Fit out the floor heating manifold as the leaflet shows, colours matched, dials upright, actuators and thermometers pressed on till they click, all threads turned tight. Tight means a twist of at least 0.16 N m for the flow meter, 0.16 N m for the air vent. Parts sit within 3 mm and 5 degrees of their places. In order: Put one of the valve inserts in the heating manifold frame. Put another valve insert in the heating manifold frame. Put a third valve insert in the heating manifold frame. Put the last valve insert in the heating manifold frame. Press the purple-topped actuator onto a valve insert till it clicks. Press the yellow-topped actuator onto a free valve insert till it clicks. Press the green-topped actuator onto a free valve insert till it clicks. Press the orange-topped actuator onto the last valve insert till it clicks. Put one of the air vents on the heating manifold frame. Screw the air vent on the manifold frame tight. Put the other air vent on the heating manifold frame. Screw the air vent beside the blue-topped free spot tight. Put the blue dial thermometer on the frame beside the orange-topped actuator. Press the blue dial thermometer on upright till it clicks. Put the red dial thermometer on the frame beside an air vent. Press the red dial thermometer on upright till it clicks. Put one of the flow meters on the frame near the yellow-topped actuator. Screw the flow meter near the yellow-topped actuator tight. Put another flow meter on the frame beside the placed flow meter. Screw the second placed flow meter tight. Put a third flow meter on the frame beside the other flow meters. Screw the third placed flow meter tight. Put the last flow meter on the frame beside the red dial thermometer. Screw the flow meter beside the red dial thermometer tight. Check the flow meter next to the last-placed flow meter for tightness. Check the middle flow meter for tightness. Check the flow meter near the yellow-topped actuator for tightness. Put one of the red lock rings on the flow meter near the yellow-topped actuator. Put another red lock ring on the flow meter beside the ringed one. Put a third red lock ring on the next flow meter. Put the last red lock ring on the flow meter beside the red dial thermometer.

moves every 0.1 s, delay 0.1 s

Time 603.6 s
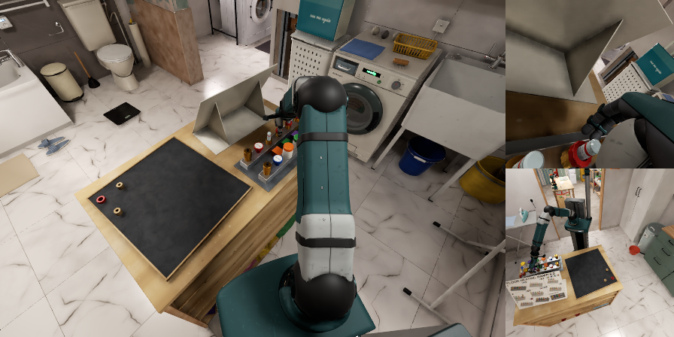C552 R527667445500600500499500600044t515517624i523576625m506576625e531565344 E482552

R480469487500496500500
R466477479500494500500
R456487473500492500500
R451497471499491500500
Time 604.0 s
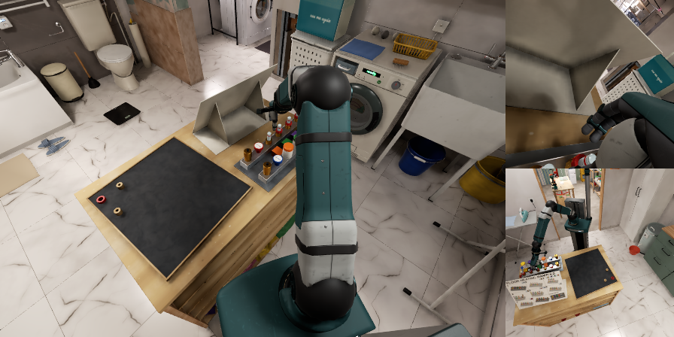C552 R512659435500600501490499600043t515518625i523576625m506576625e527556336 E482552

R450503471499491500500
R448506471499490500500
R447506471500490500500
R447507471500490500500
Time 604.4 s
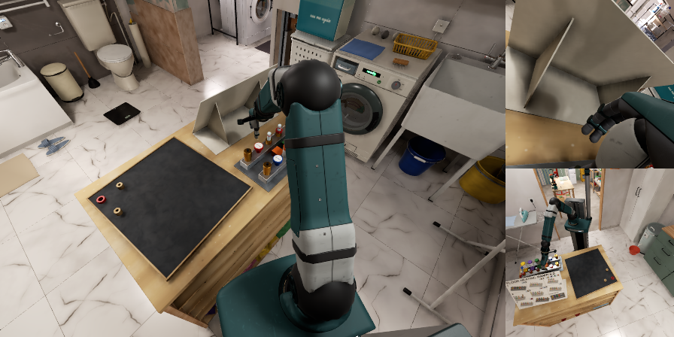C552 R495661425500600500478500598043t515518625i523576625m506576625e519552331 E482552

R446507471499489500500
R446507471499489500500
R445507472500489500500
R445507472500489501500
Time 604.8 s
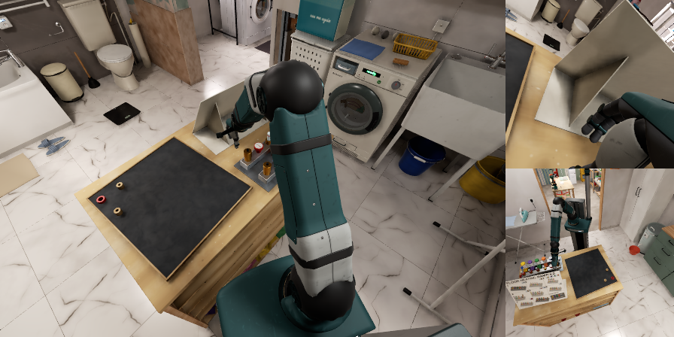C552 R474664413501600500463500593043t515518625i523576625m506576625e511551328 E482552

R446507473500489501500
R446508473499489500500
R445507473500489500500
R444507473500489501500
